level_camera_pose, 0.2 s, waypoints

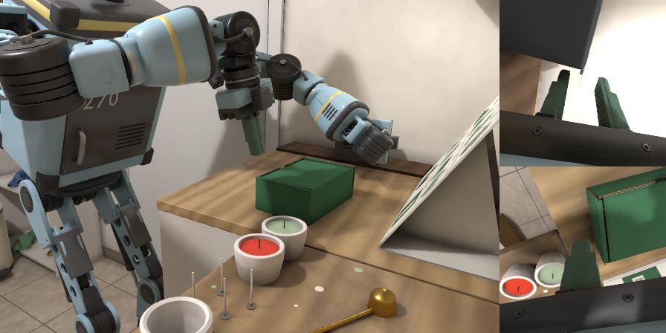R 15 188 711, 21 98 5, 59 -16 79, 0. L 386 246 1069, 45 12 89, 5 -99 11, 31. Base. Camera 1185, 0 30 95, 100 -1 0
R504547428521598505559484579000 L596562517545512589505401511031 B500500500

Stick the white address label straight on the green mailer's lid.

L598562520545510589504400509031
